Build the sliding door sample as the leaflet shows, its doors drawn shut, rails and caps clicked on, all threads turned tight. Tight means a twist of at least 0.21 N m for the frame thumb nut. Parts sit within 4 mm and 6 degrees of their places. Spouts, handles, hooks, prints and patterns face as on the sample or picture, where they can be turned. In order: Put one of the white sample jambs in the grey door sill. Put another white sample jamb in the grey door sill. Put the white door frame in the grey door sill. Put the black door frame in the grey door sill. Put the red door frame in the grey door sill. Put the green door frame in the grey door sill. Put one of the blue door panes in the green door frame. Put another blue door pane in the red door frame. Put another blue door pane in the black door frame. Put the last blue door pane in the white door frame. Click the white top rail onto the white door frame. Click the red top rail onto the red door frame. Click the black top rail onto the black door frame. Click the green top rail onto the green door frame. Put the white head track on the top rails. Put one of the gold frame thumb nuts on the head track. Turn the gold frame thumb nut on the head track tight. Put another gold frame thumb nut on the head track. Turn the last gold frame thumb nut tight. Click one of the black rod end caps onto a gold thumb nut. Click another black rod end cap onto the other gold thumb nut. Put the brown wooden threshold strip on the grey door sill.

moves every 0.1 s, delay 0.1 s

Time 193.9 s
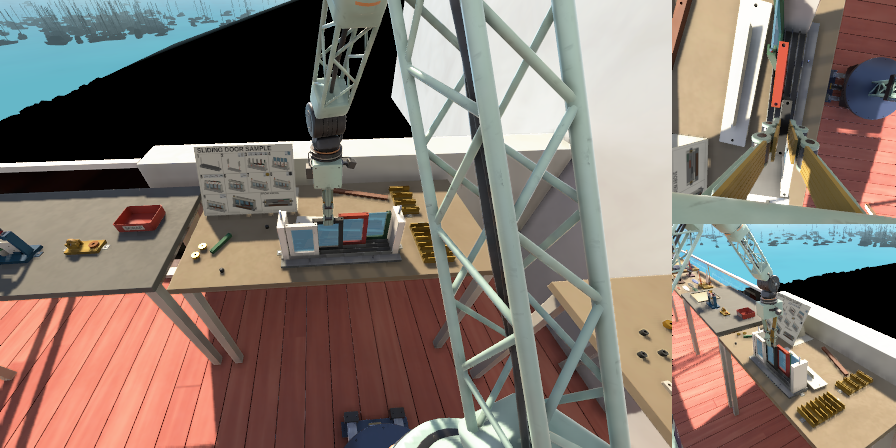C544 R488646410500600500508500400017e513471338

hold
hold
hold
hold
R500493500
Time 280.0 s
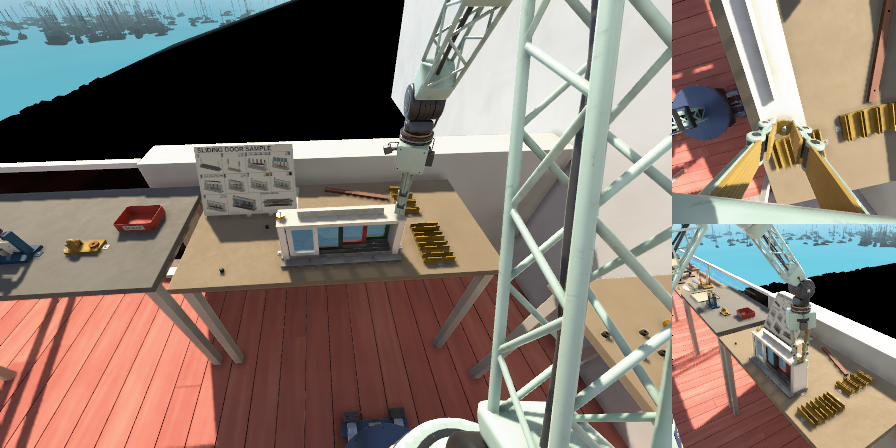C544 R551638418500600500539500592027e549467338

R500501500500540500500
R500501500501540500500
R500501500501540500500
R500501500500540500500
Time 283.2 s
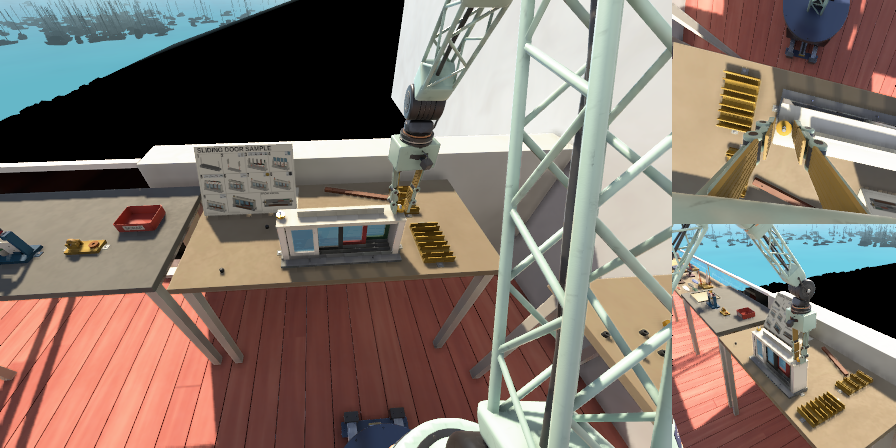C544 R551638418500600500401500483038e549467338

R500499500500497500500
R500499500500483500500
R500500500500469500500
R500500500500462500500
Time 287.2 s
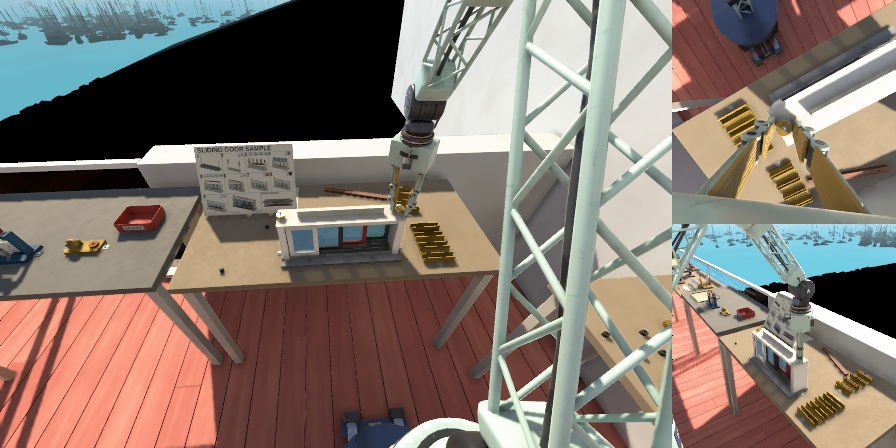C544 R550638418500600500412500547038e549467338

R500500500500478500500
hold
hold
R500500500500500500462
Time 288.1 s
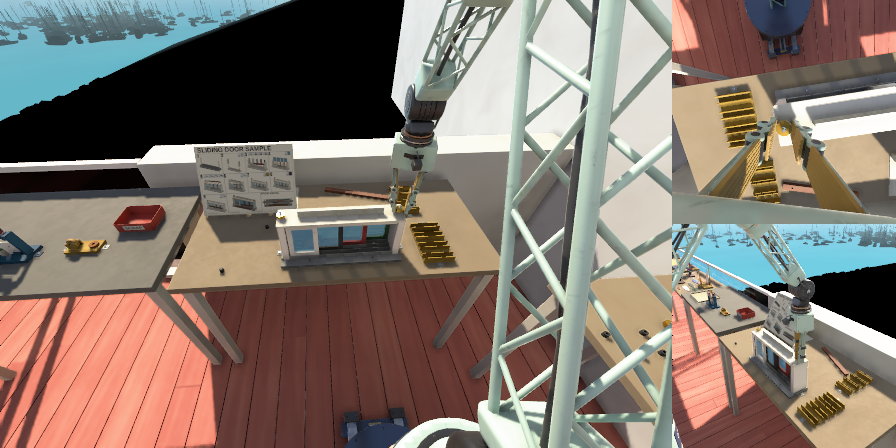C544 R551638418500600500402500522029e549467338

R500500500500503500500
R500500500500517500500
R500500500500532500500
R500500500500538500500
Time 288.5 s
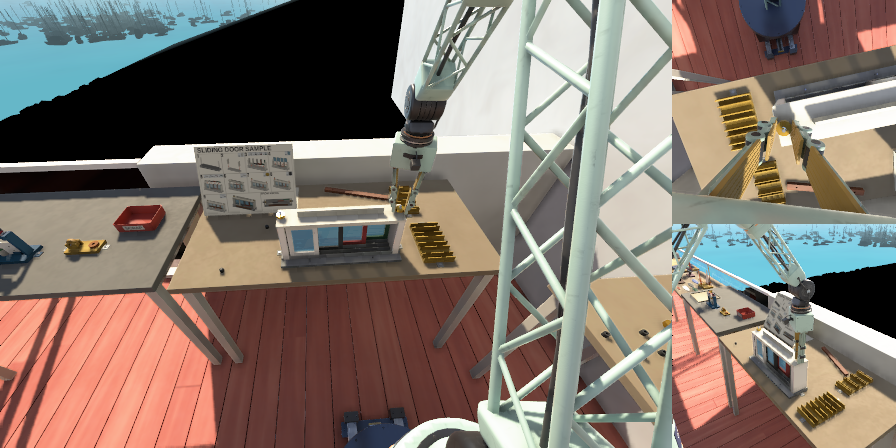C544 R551638418500600500405500533028e549467338

R500500500500538500500
R500500500500538500500
R500500500500539500500
R500500500500539500500
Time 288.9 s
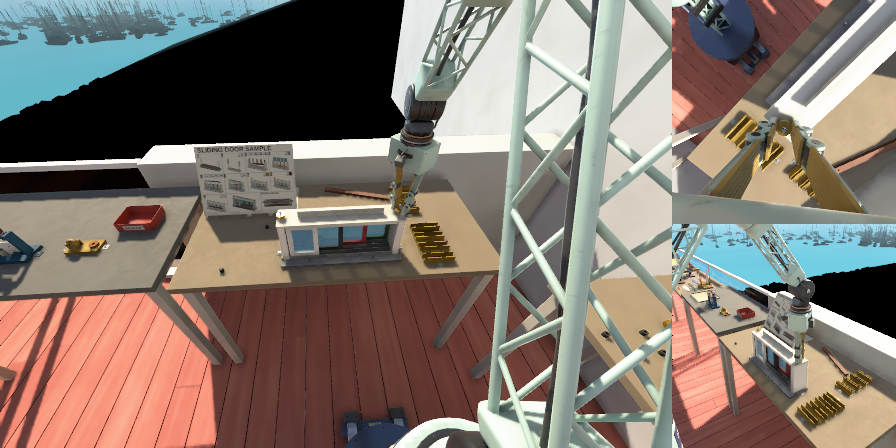C544 R551638418500600500440500580028e549467338

R500500500500539500500
R500500500500539500500
R500500500500539500500
R500500500500539500500
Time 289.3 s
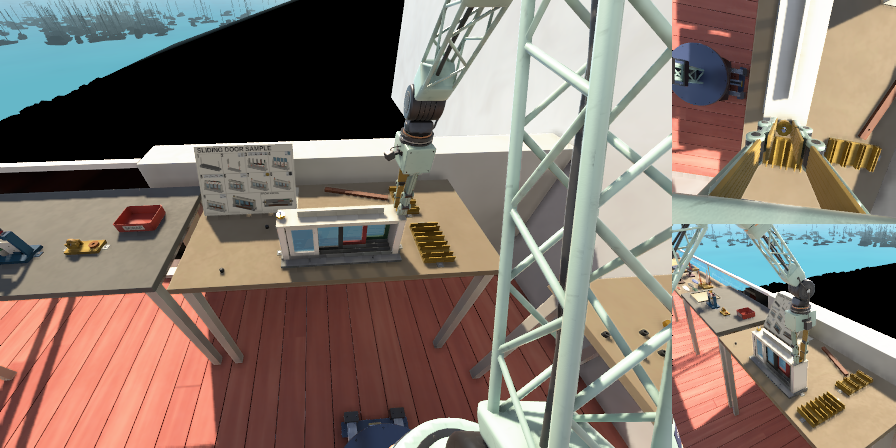C544 R550638418500600500496500600028e549467338

R500500500500539500500
R500500500500539500500
R500500500500538500500
R500500500500538500500
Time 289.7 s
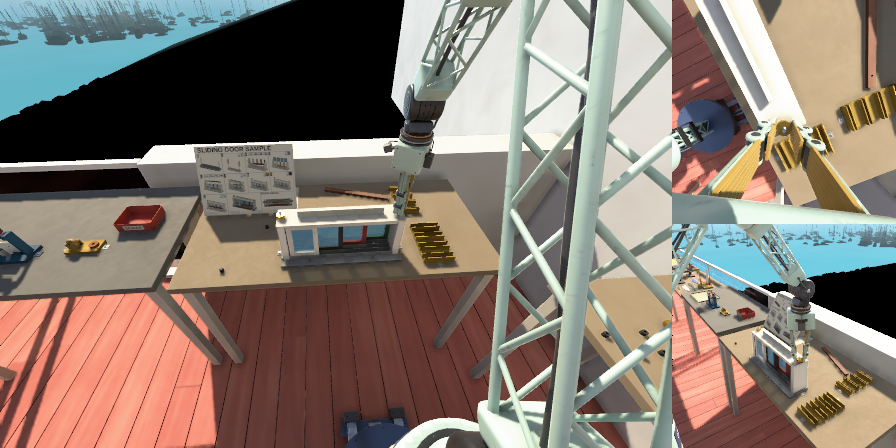C544 R550638418500600500554500584028e549467338

R500500500500539500500
R500500500500539500500
R500500500500539500500
R500500500500539500500
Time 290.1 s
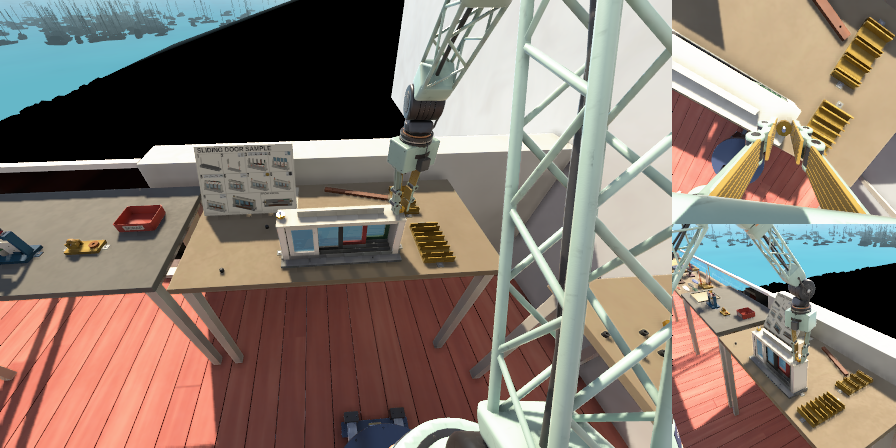C544 R551638418500600500592500539028e549467338

R500500500501538500500
R500500500501538500500
R500500500500539500500
R500500500499539500500
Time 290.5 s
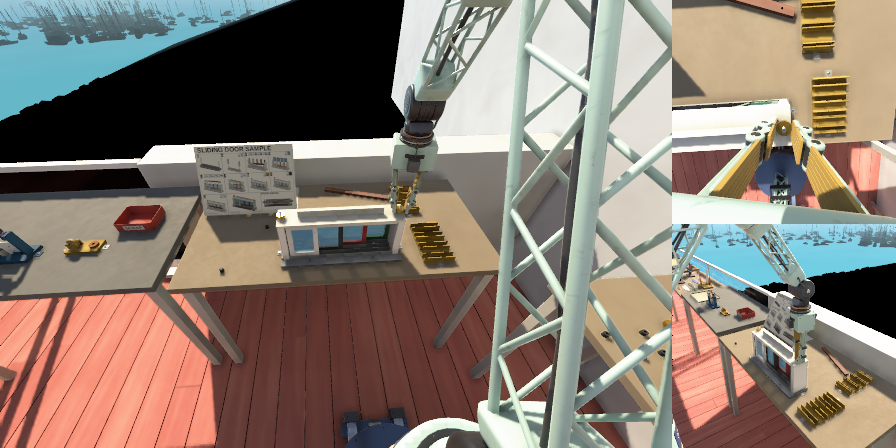C544 R551638418500600501598500480028e549467338

R500500500500539500500
R500500500501539500500
R500500500500539500500
R500500500500538501500
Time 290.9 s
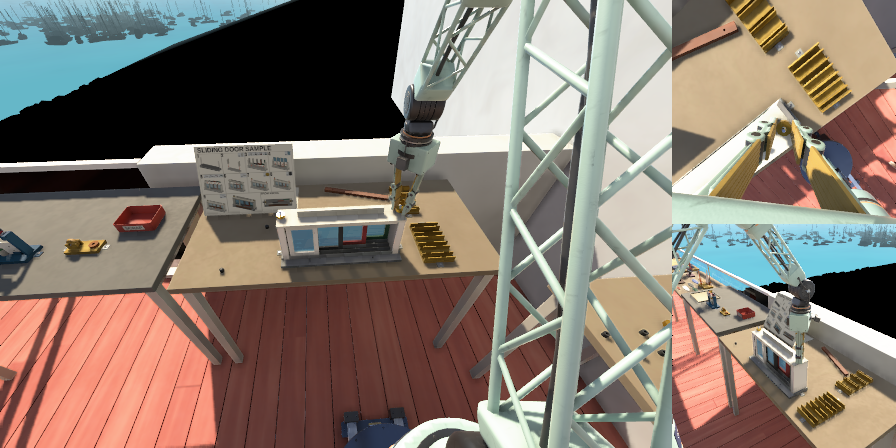C544 R551638418501600500569500428028e549467338

R500500500500538501500
R500500500500539500500
R500500500501539500500
R500500500500539500500
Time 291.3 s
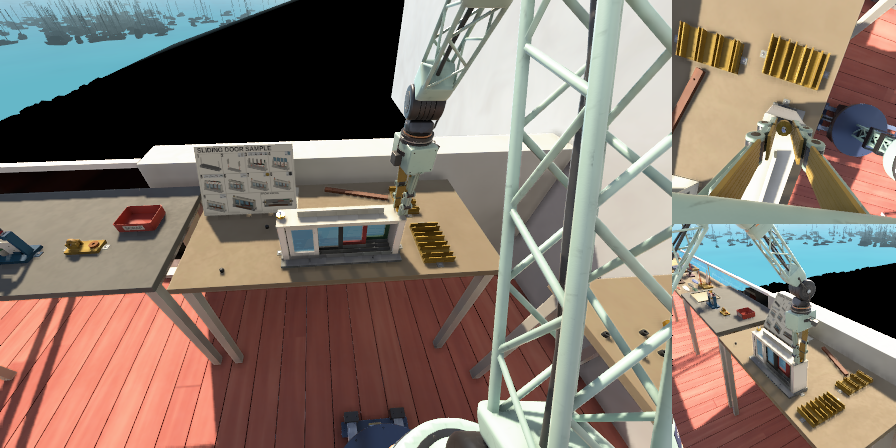C544 R551638418500600500516500401028e549467338

R500500500500539500500
R500500500501539500500
R500500500500538500500
R500500500500538500500
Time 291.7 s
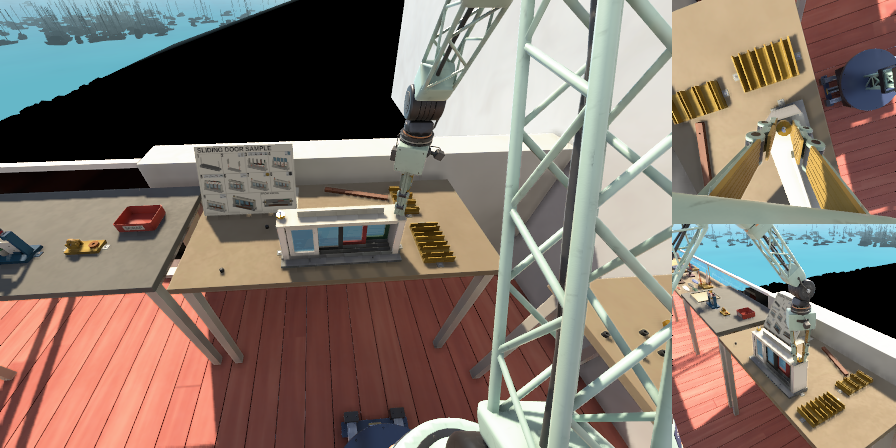C544 R551638418500600500457500410028e549467338

R500500500501539500500
R500500500501539500500
R500500500500539500500
R500500500500536500500
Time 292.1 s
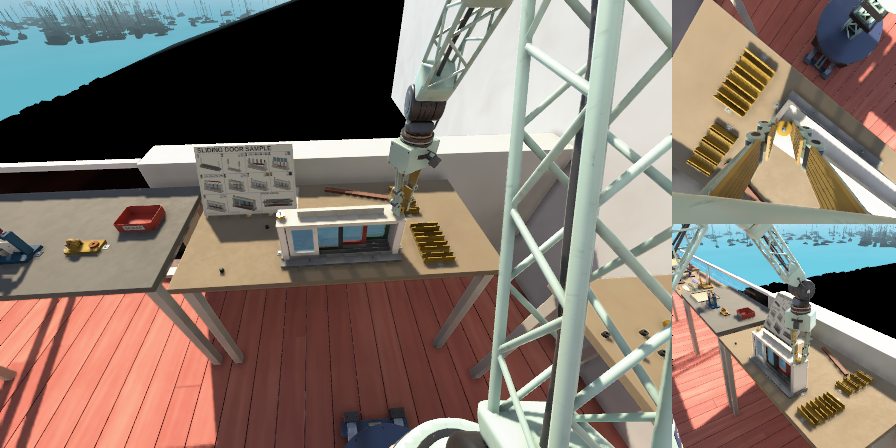C544 R551638418500600500413500450028e549467338

R500500500500522500500
hold
hold
hold
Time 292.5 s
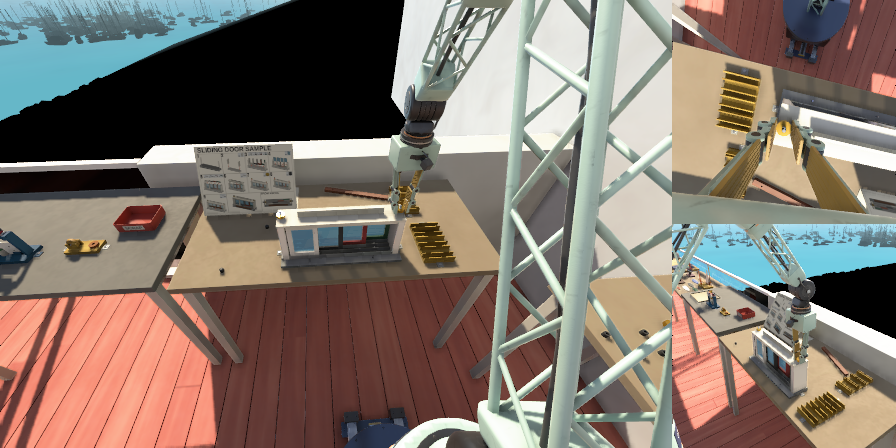C544 R551638418500600500402500483028e549467338

R500500500500500500510
hold
hold
hold
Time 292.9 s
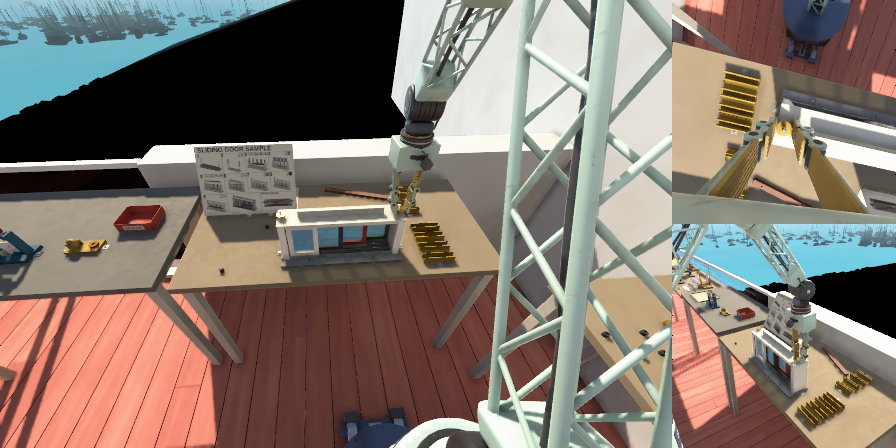C544 R551639418500600500402500483039e549467338

R500500500500491500500
R500500500500475500500
R500500500500464500500
R500500500500461500500
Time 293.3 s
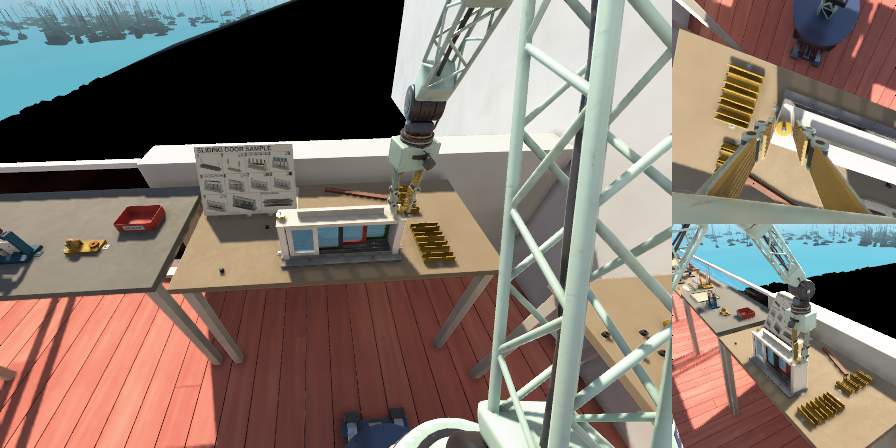C544 R551638418500600500406500465038e549467338

R500500500500461500500
R500500500500461500500
R500500500500462500500
R500500500500462500500
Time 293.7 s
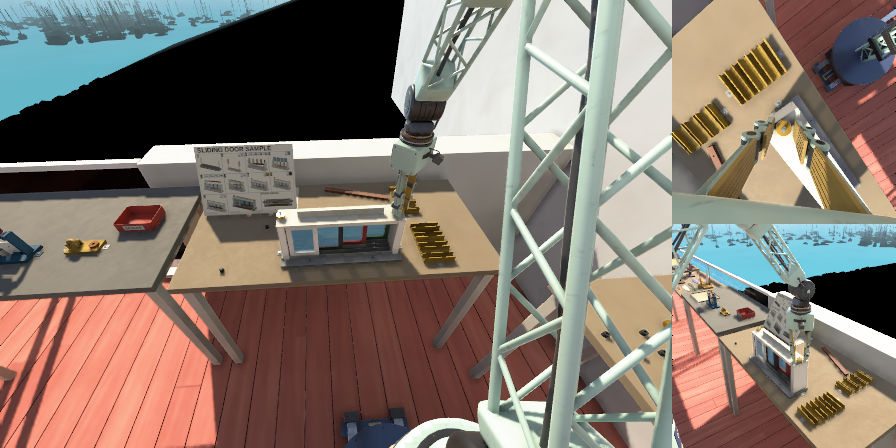C544 R551638418500600500443500418038e549467338

R500500500500461500500
R500500501500461500500
R500500501500461500500
R500500500500462500500
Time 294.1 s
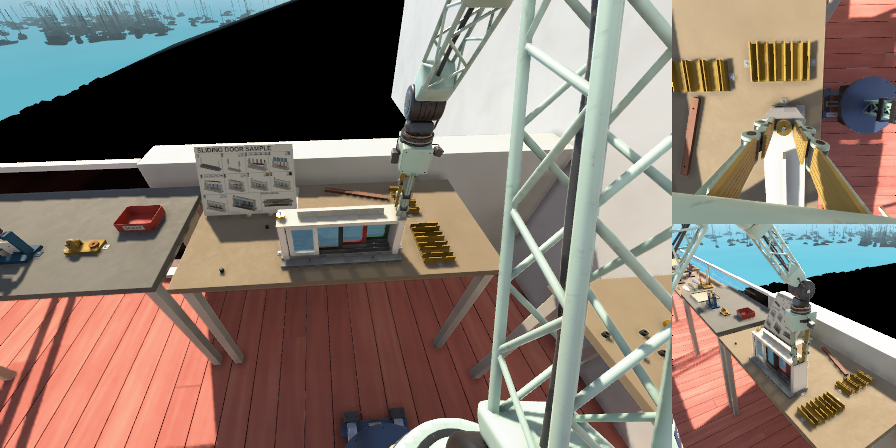C544 R551638418500600500499500400039e549467338

R500500499500462500500
R500500500500461500500
R500500500500461500500
R500500500500462500500
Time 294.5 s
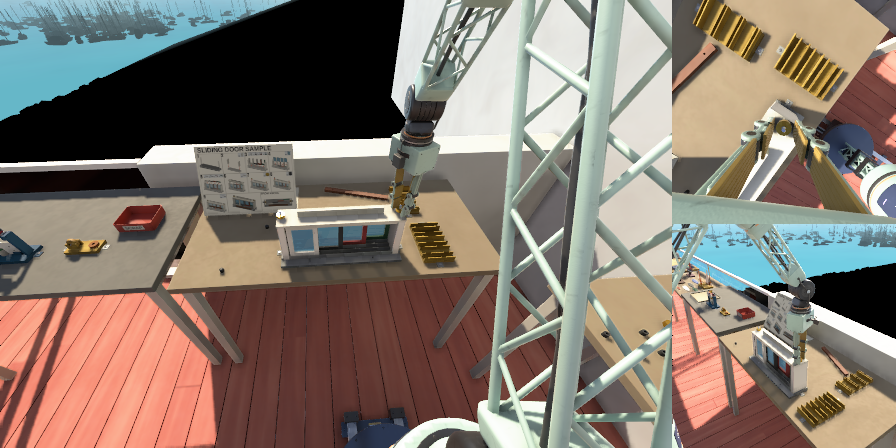C544 R551638418500600500556500417039e549467338

R500500500500462500500
R500500500500461500500
R500500500500461499500
R500500500500461499500
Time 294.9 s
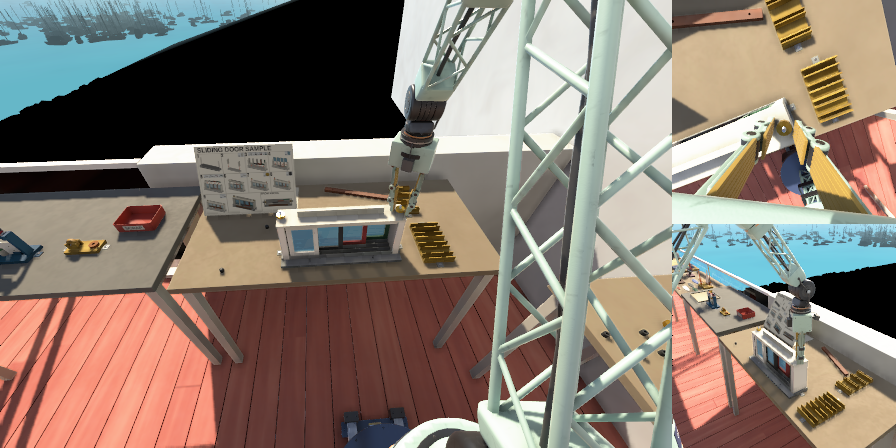C544 R551639418500600500593500464038e549467338

R500500500500461500500
R500500500500462500500
R500500500500462500500
R500500500500461500500
